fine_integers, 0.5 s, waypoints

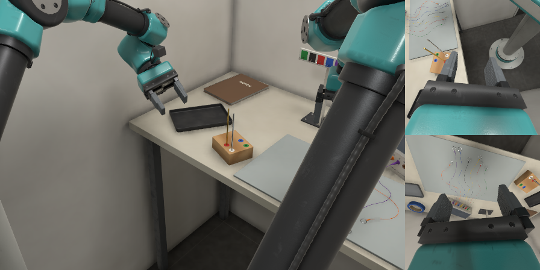R 562 -306 259, 0 0 -100, 0 100 0, 94. L 620 107 188, -44 -74 -51, -74 62 -26, 56. Camera -180 -259 676, 78 28 -56, 34 -94 1
56210,-30631,25879,-3,31410,-16,9400,61983,10741,18798,7840,-20673,7796,5600

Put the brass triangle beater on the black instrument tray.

56219,-30641,25873,-1,31416,0,9400,69449,4463,12986,10099,-14515,10092,5600
